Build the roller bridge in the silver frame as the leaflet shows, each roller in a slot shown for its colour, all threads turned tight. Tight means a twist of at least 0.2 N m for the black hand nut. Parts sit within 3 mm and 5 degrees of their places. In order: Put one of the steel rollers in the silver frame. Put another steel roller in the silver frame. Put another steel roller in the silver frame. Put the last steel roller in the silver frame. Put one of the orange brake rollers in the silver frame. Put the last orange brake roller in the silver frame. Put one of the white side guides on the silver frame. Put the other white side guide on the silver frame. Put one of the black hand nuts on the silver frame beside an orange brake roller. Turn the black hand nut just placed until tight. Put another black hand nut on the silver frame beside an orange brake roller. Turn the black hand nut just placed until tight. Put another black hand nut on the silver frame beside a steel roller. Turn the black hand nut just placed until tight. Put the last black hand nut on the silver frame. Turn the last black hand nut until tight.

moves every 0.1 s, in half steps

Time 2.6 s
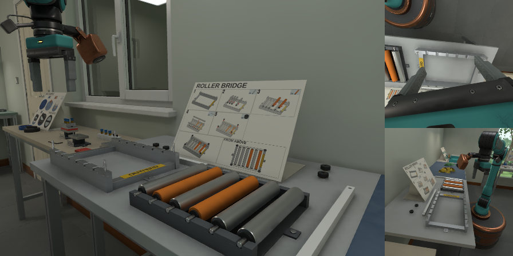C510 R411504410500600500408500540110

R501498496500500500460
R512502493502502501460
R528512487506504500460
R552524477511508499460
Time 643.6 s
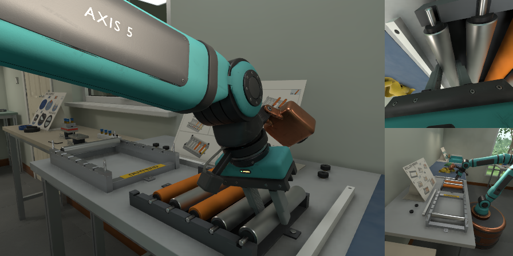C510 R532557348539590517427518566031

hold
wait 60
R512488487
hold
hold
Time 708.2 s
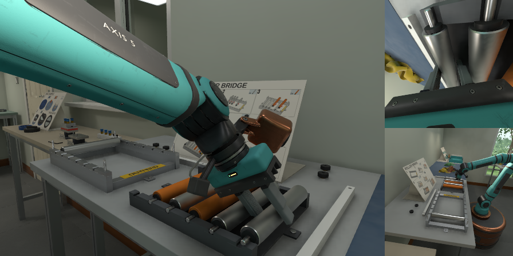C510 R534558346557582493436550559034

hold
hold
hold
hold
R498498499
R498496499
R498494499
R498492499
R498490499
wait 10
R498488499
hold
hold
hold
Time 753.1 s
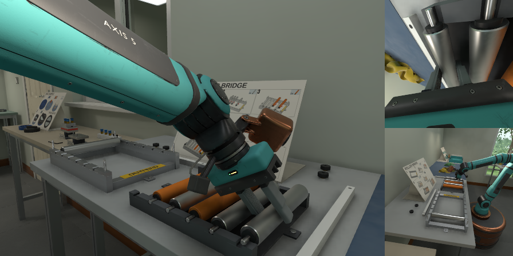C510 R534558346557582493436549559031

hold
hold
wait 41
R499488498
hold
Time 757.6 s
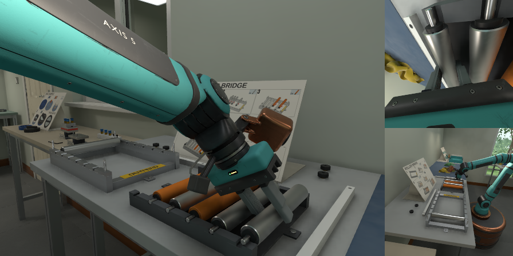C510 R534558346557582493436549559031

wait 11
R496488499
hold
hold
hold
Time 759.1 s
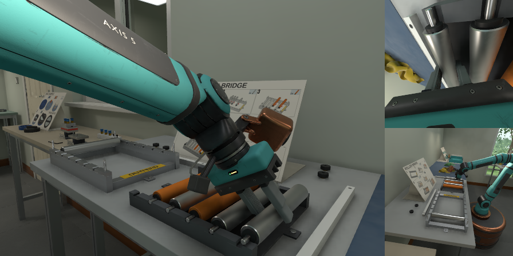C510 R534557346557582493436549559031

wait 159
R497488497
hold
hold
hold
hold
hold
hold
hold
hold
hold
hold
hold
hold
hold
hold
hold
hold
hold
hold
hold
hold
hold
hold
hold
hold
hold
hold
hold
hold
hold
hold
hold
hold
hold
hold
hold
hold
hold
hold
hold
hold
hold
hold
hold
hold
hold
hold
hold
hold
hold
hold
hold
hold
hold
hold
hold
hold
hold
hold
hold
hold
hold
hold
hold
hold
hold
hold
hold
hold
hold
hold
hold
hold
hold
hold
hold
hold
hold
hold
hold
hold
hold
R496488499
hold
hold
hold
hold
hold
hold
hold
hold
hold
hold
hold
hold
hold
hold
hold
hold
hold
hold
hold
hold
hold
hold
hold
hold
hold
hold
hold
hold
hold
hold
hold
hold
hold
hold
hold
hold
hold
hold
hold
hold
hold
hold
hold
hold
hold
hold
hold
hold
hold
hold
hold
hold
hold
hold
hold
hold
hold
hold
hold
hold
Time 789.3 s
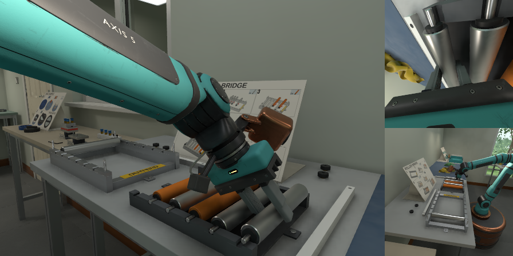C510 R534557346557582493436549559031

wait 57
R499488498
hold
hold
hold
hold
hold
hold
hold
hold
hold
hold
hold
hold
hold
hold
hold
hold
hold
hold
hold
hold
hold
hold
hold
hold
hold
hold
hold
hold
hold
hold
hold
hold
hold
hold
hold
hold
hold
hold
hold
hold
hold
hold
R496488499
hold
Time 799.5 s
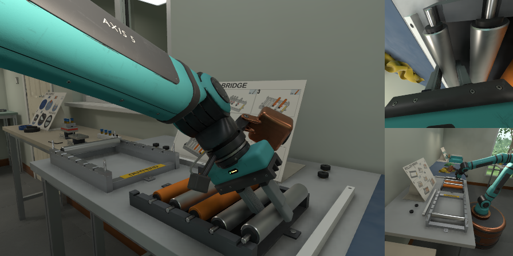C510 R534557346557582493436549559031

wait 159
R497488497
hold
hold
hold
hold
hold
hold
hold
hold
hold
hold
hold
hold
hold
hold
hold
hold
hold
hold
hold
hold
hold
hold
hold
hold
hold
hold
hold
hold
hold
hold
hold
hold
hold
hold
hold
hold
hold
hold
hold
hold
hold
hold
hold
hold
hold
hold
hold
hold
hold
hold
hold
hold
hold
hold
hold
hold
hold
hold
hold
hold
hold
hold
hold
hold
hold
hold
hold
hold
hold
hold
hold
hold
hold
hold
hold
hold
hold
hold
hold
hold
hold
R498488499
hold
hold
hold
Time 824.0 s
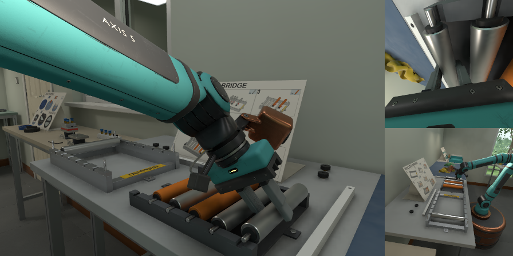C510 R534557346557582493436549559031

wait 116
R496488499
hold
hold
hold
hold
hold
hold
hold
hold
hold
hold
hold
hold
hold
hold
hold
hold
hold
hold
R497488497
hold
hold
hold
hold
hold
hold
hold
hold
hold
hold
hold
hold
hold
hold
hold
hold
hold
hold
hold
hold
hold
hold
hold
hold
hold
hold
hold
hold
hold
hold
hold
hold
hold
hold
hold
hold
hold
hold
hold
R496488499
hold
hold
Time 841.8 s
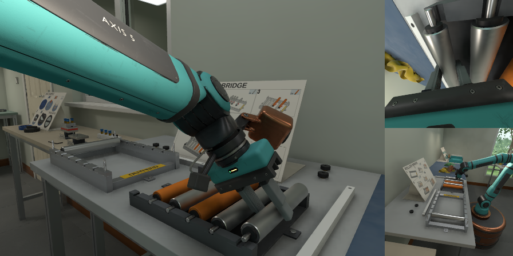C510 R534557346557582493436549559031

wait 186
R497488497
hold
hold
hold
hold
hold
hold
hold
hold
hold
hold
hold
hold
hold
hold
hold
hold
hold
hold
hold
hold
hold
hold
hold
hold
hold
hold
hold
hold
hold
hold
hold
hold
hold
hold
hold
hold
hold
hold
hold
hold
R498488499
hold
hold
hold
hold
hold
hold
hold
hold
hold
hold
hold
hold
hold
hold
hold
hold
hold
hold
hold
hold
hold
hold
hold
hold
hold
hold
hold
hold
hold
hold
hold
hold
hold
hold
hold
hold
hold
hold
hold
hold
hold
hold
hold
hold
hold
hold
hold
hold
hold
hold
hold
hold
hold
R496488499
hold
hold
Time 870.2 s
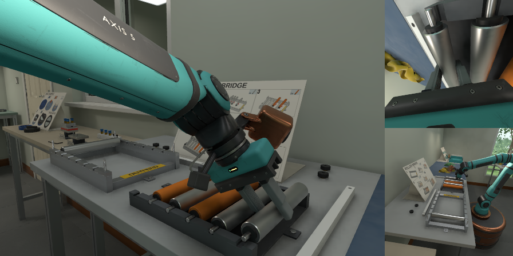C510 R534556346557582493436549559031

hold
hold
hold
hold
hold
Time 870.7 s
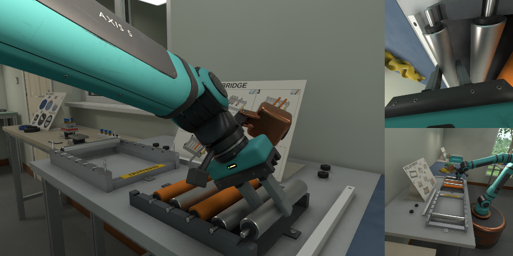C510 R533555346557582493436550559031

hold
hold
hold
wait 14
R498476499
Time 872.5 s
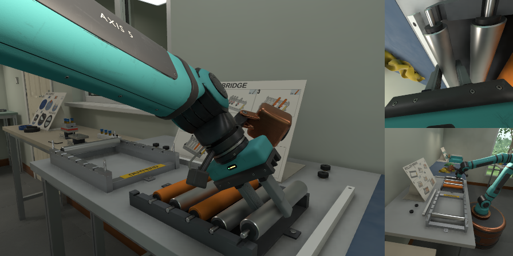C510 R533555346557582493436550559031

R496454501
R482438512
R465436528502500501500
R442448553503500503500
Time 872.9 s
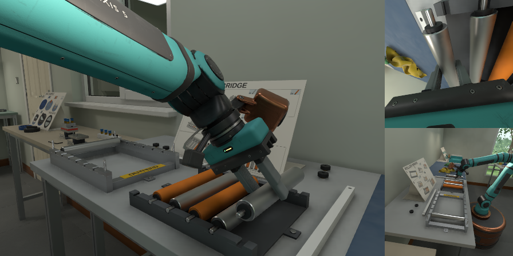C510 R531547348557582493436550559031

R422462572505500505500
R406474586504500507500
R398478592504500507500
R395478596504500507500
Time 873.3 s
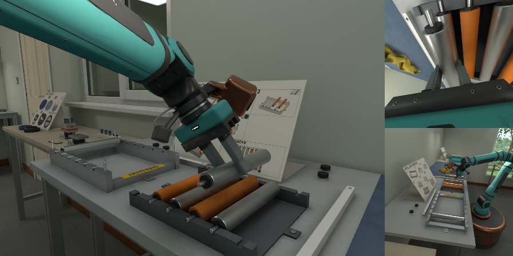C510 R517542361555584495435546560031

R393478595504500507500
R393478595504500507500
R393480595506500508500
R393482597506500508500
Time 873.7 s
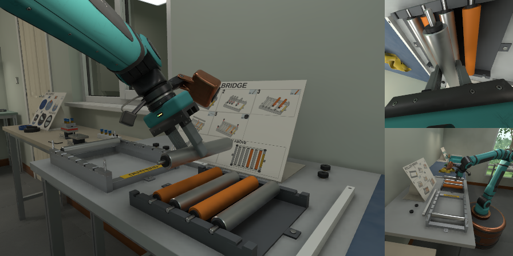C510 R498538378552586497433543561031

R394484598508500510500
R393486597508502510500
R393488597508502510500
R393490597508500510500
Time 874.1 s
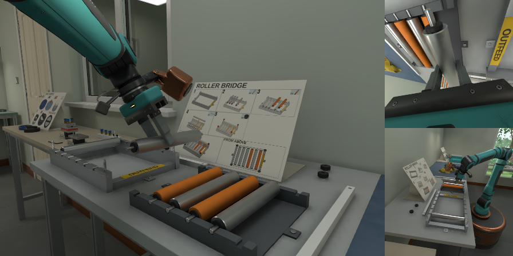C510 R480536395547588500431537563031

R393492597509500513500
R393494597511500513500
R391498597510500515500
R391502597510500515500
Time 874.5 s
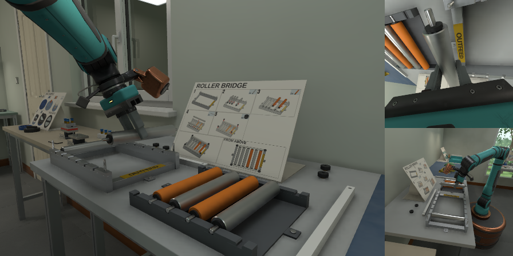C510 R462535411541591505429528565031

R391504597512500516500
R391506597512502516500
R391506597514502516500
R391508597514502516500
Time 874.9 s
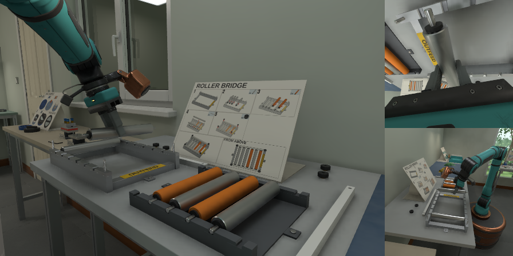C510 R443536428532594510427518566031

R393508597514500516500
R395508596514500516500
R401510589512500516500
R418522573511500513500
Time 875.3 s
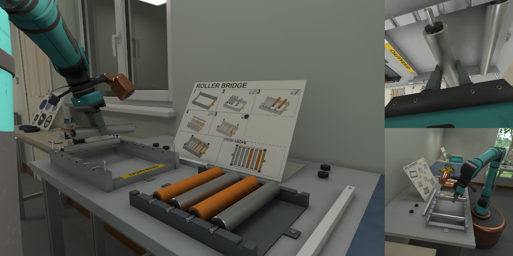C510 R425538445524596517427506568031

R440534552508500510500
R464542532506500508500
R484540514
R495526505
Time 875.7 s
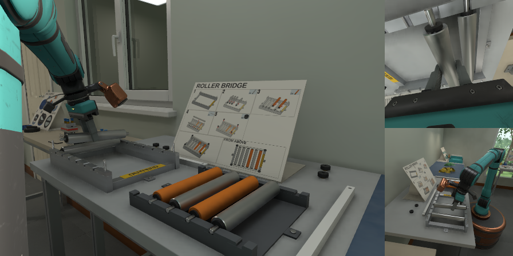C510 R416545452519596520426501568031

hold
hold
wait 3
R503496497
hold
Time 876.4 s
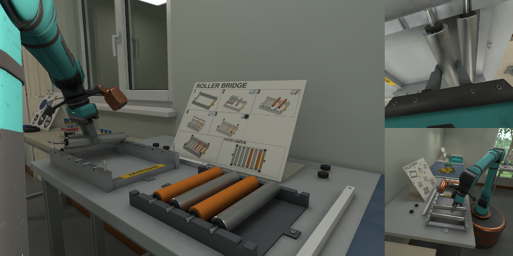C510 R416547452519596520426500568031

R503494497
R501494496
hold
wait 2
R501506498
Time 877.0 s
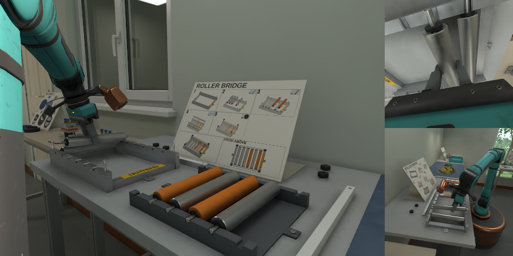C510 R416547452519596520426500568031

R502516499
R502520499
R504516501
R506506502
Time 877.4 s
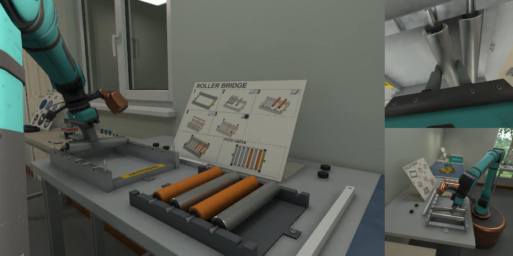C510 R417551452519596520426500568031

R507502504
R508504502502500499500
R504508501503500497500
R502512499505500495500
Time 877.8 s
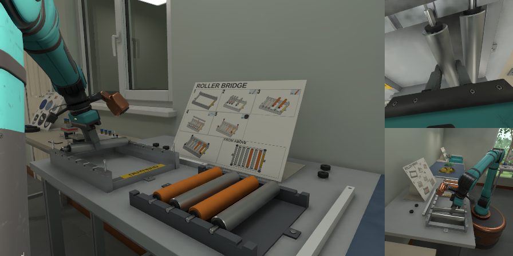C510 R417552453520596521426500568031

R501512498505500495500
R499512496505500495500
R499508496505500495500
R499504496
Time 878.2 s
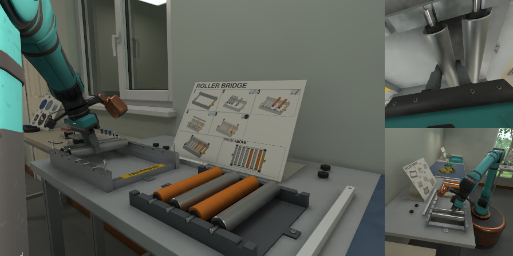C510 R417555453522594524426500568031

hold
hold
hold
R501496498500500500510
R501496498500500500507
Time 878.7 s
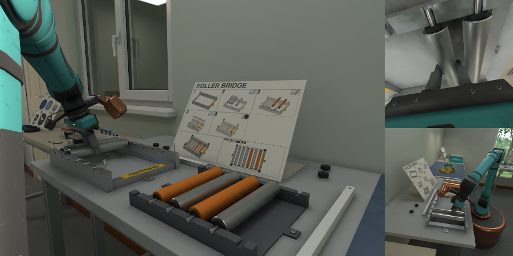C510 R417555453523594525426500568032

hold
hold
hold
hold
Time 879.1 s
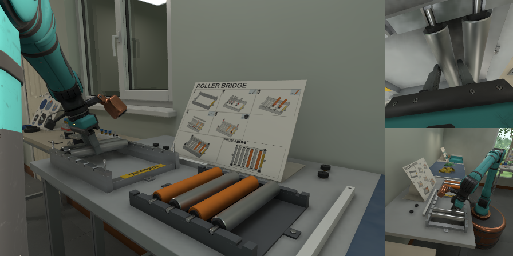C510 R417555453523594525426500568038

hold
R496478491
R494458484500500500497
R500440471502500501500
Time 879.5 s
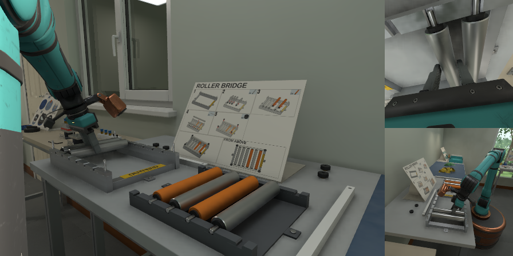C510 R417553452523594524426500568035

R514438458
R540454438503500503500
R564470424505500505500
R584486411507500506500
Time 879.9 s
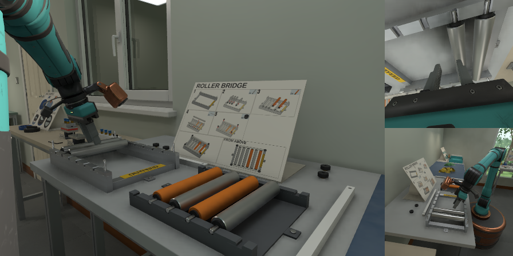C510 R422545443522594526426498568035

R594490406507500506500
R597494402507500504500
R598494400505500504500
R598494400507500506500
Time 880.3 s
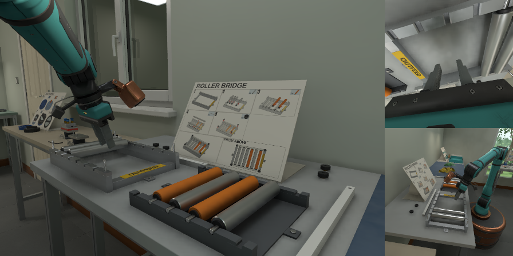C510 R438544427518594530426493567035

R598492400507500506500
R600492401507502504500
R598492400505502504500
R597492402505502504500
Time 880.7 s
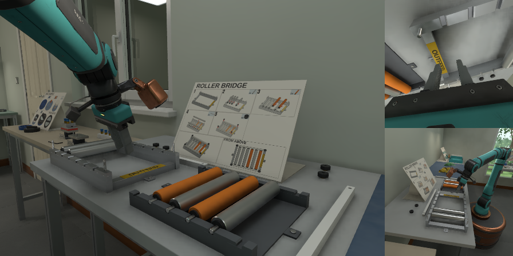C510 R455543410515593534427488567035

R597492402505500504500
R597492402507500504500
R597494402507500504500
R598494400507500504500
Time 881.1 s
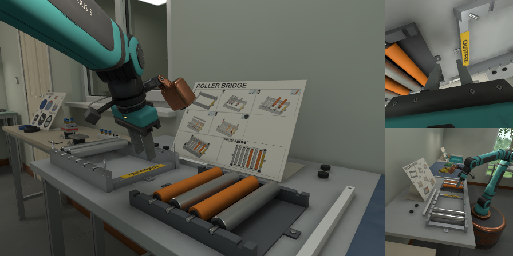C510 R472542394512592537427482566035

R597494402505500504500
R594494406505502504500
R589494410505502504500
R583494415505502504500
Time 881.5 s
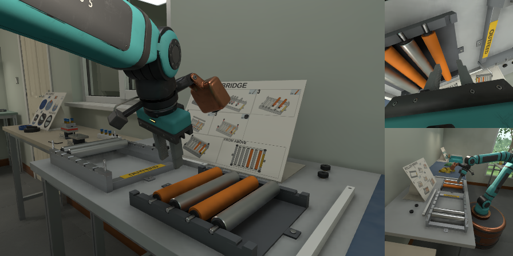C510 R488541378509591541428477566035

R580494418505500504500
R579494422503500503500
R579494424503500503500
R579494424504502501500
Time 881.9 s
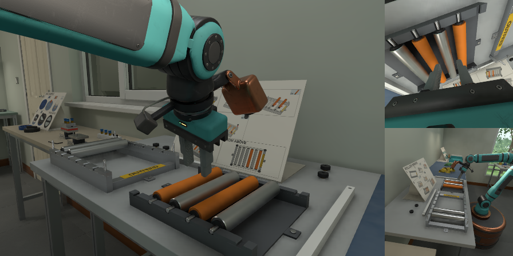C510 R502541364506590544429473565035

R578496426504502501500
R578498426503502503500
R573510439503500503500
R561528461
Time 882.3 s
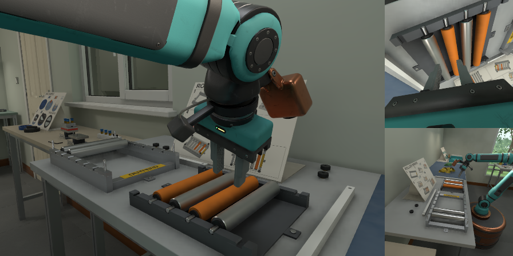C510 R515541352505588547430470564035

R544542485502500501500
R526546503
R514536510
R504520507
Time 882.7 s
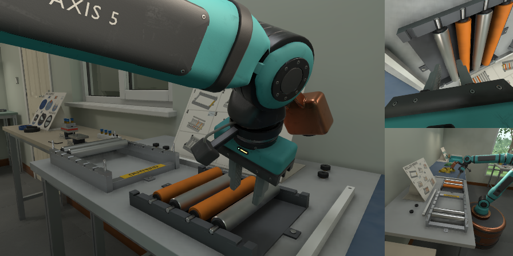C510 R521548351504588547430469564035

hold
hold
hold
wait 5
R500514506
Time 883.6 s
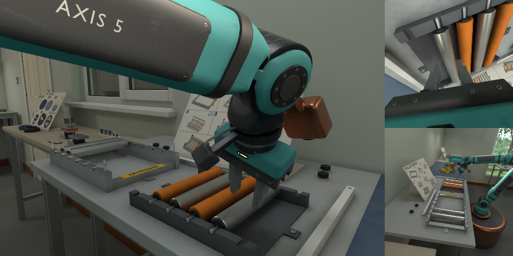C510 R521549351505588547430469564035

R500528515
R501540521
R502540523
R501538521
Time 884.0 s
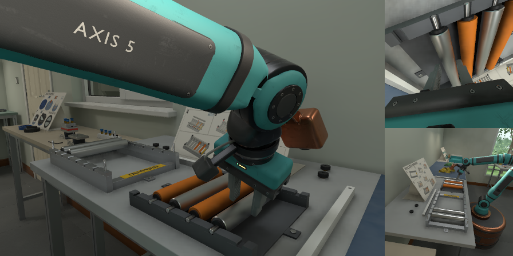C510 R521555354505588547430469564035

R501534519
R501522513
hold
hold
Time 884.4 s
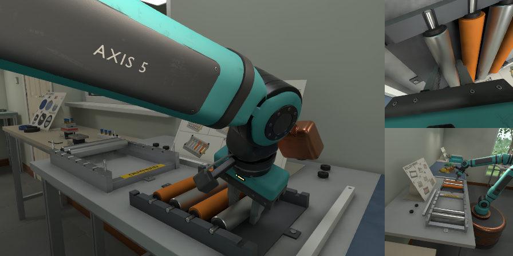C510 R521560357505588547430469564035

R499498498
hold
R499498498500500500465
hold
hold
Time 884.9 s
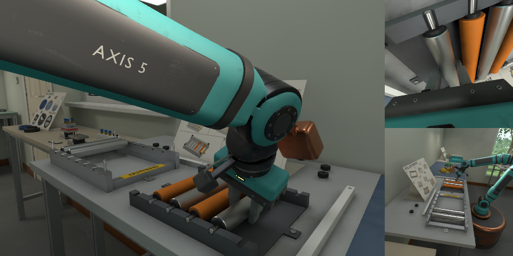C510 R521560357505588547430469564032

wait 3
R498496499
R496494501
R495492503
R493492504
R493490504
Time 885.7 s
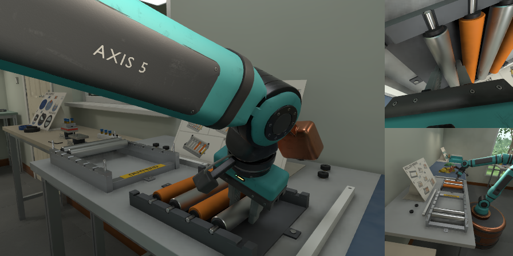C510 R521560357505588547430469564031

R492488506
hold
hold
hold
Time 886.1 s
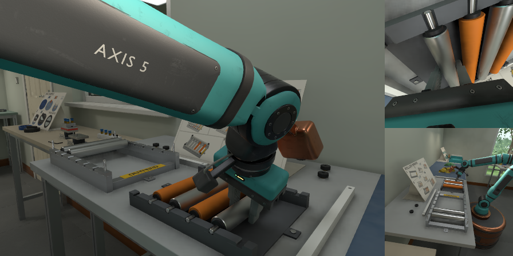C510 R521560357505588547430470565031

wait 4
R490488506
hold
R490486508
R488486507
hold
hold
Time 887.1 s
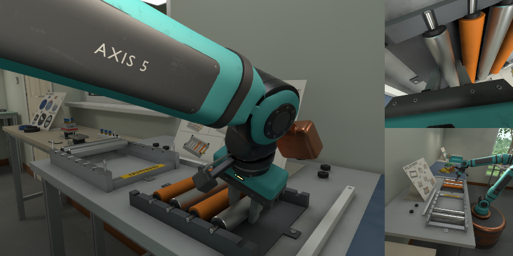C510 R521560357505589546430470565031

hold
hold
hold
hold
hold
hold
hold
R488484507
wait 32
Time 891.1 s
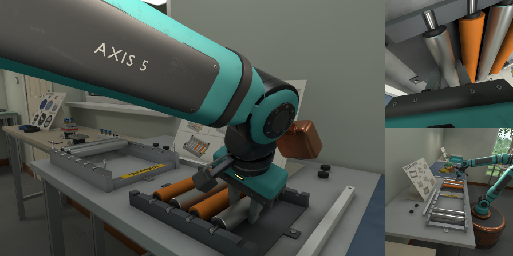C510 R521560357505589546430471565032

hold
hold
hold
hold
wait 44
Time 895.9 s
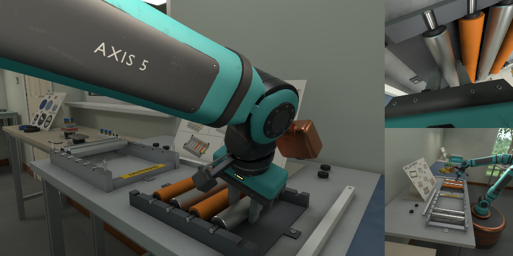C510 R521559357505589546430471565032

hold
hold
hold
R488484507
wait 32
R487484509
hold
hold
hold
hold
hold
hold
hold
hold
hold
hold
